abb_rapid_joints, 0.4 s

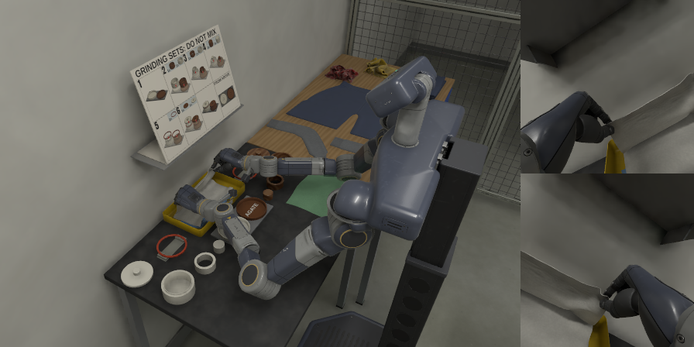R joints 24 40 -60 66 -37 -24 78, 727 -110 108, 69 12 -72, 72 0 69, 0, tips 14 39 125, 17 51 126, 6 45 63, -10 43 56, -22 42 51. L joints 29 48 -78 65 -39 -26 98, 726 101 107, 68 -18 -71, -72 0 -69, 0, tips 13 -40 125, 17 -52 126, 7 -45 63, -10 -43 56, -22 -42 51. Torso joints 604. Base. Camera -92 982 1170, 38 -68 -63, -87 -49 1
T_ROB_R: MoveAbsJ [23.8,39.8,-59.7,65.8,-37.3,-23.9,77.8], vmax, fine, tool0;
T_ROB_R: g_MoveTo 0.0;
T_ROB_R: Set_thumb [14.4,39.5,124.8];
T_ROB_R: Set_index [16.6,51.5,125.6];
T_ROB_R: Set_middle [6.4,45.0,62.6];
T_ROB_R: Set_ring [-10.1,43.1,55.8];
T_ROB_R: Set_little [-21.9,41.8,50.8];
T_ROB_L: MoveAbsJ [29.1,48.4,-77.9,65.3,-39.2,-26.2,98.0], vmax, fine, tool0;
T_ROB_L: g_MoveTo 0.0;
T_ROB_L: Set_thumb [13.5,-40.2,125.1];
T_ROB_L: Set_index [16.5,-51.8,125.6];
T_ROB_L: Set_middle [6.7,-44.8,62.7];
T_ROB_L: Set_ring [-10.2,-43.3,55.8];
T_ROB_L: Set_little [-21.8,-42.0,50.6];
Set_torso [603.9];
Set_base [0.0,0.0,0.0];

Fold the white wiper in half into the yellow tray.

T_ROB_R: MoveAbsJ [24.5,38.2,-59.9,66.8,-38.2,-24.0,77.5], vmax, fine, tool0;
T_ROB_R: Set_thumb [15.5,52.2,120.4];
T_ROB_R: Set_index [18.4,40.7,121.8];
T_ROB_R: Set_middle [6.4,44.7,62.7];
T_ROB_R: Set_ring [-10.2,43.4,55.7];
T_ROB_R: Set_little [-21.3,41.4,51.3];
T_ROB_L: MoveAbsJ [30.4,46.7,-78.3,66.9,-40.5,-26.4,97.8], vmax, fine, tool0;
T_ROB_L: Set_thumb [15.6,-53.1,120.9];
T_ROB_L: Set_index [18.4,-39.4,120.9];
T_ROB_L: Set_middle [6.7,-44.8,62.6];
T_ROB_L: Set_ring [-10.3,-43.6,55.6];
T_ROB_L: Set_little [-21.2,-41.3,51.2];
